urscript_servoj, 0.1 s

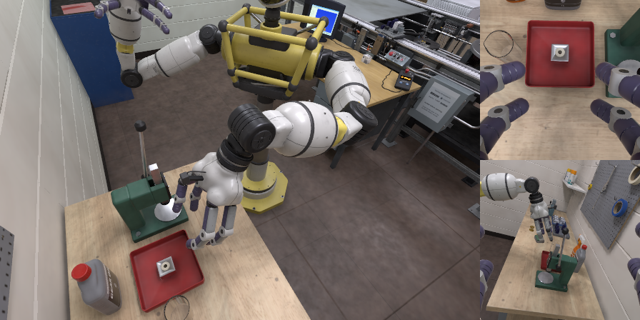R joints 51 49 24 132 -84 85 -93, 514 -396 565, 71 70 -7, 68 -66 33, 202, tips 29 -117 235, 29 116 235, -29 116 235, -29 -116 235. L joints 94 15 -66 55 -102 82 -91, 1017 107 234, 39 -31 -86, -63 -78 0, 94, tips 29 60 235, 29 -60 235, -29 -60 235, -29 60 235. Torso joints 591. Camera 1286 345 882, -63 -24 -74, -39 92 3
servoj([0.8927, 0.8526, 0.4118, 2.3022, -1.4662, 1.4848, -1.6242]) # right
rq_move(0) # right
set_thumb([0.029, -0.117, 0.235]) # right
set_index([0.029, 0.116, 0.235]) # right
set_middle([-0.029, 0.116, 0.235]) # right
set_ring([-0.029, -0.116, 0.235]) # right
servoj([1.6329, 0.2670, -1.1537, 0.9649, -1.7732, 1.4329, -1.5811]) # left
rq_move(136) # left
set_thumb([0.029, 0.060, 0.235]) # left
set_index([0.029, -0.060, 0.235]) # left
set_middle([-0.029, -0.060, 0.235]) # left
set_ring([-0.029, 0.060, 0.235]) # left
set_torso([0.591])

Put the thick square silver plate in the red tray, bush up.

halt
